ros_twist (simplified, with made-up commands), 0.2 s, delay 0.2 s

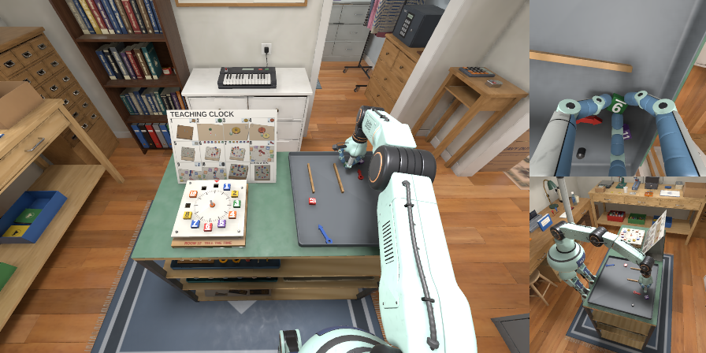R 691 -164 29, 6 -2 -100, 93 -35 7, 24, tips 0 -19 146, 18 9 146, -19 10 146. Base. Head 0 50. Camera 47 210 702, 64 0 -77, 0 -100 0

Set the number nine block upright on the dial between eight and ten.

twist: {linear: {x: -0.033, y: 0.087, z: 0.182}, angular: {x: -0.02, y: -0.01, z: 0.26}}
gripper: {position: 0.010}
thumb: {thumb_x: 0.000, thumb_y: 0.000, thumb_z: 0.000}
index: {index_x: 0.000, index_y: 0.000, index_z: 0.000}
middle: {middle_x: 0.000, middle_y: 0.000, middle_z: 0.000}
cmd_vel: {linear: {x: 0.000, y: 0.000}, angular: {z: 0.00}}
head: {pan: 0.00, tilt: 0.00}
